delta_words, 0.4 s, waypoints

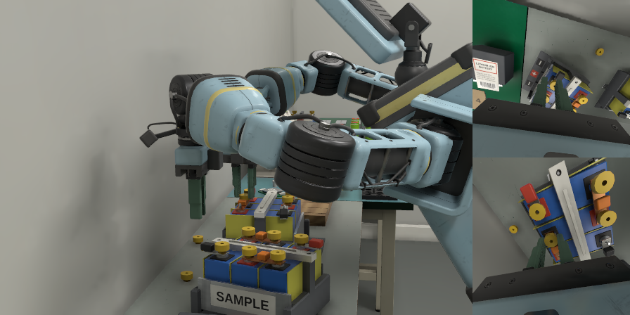R 13 370 1516, 0 100 0, 93 0 -37, 24. L -74 308 1136, 0 100 0, 19 0 98, 16. Base. Camera 511, 0 18 98, 100 2 0

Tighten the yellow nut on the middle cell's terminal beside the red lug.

R right 1 ccw 9 open 15 L right 0 B500500500
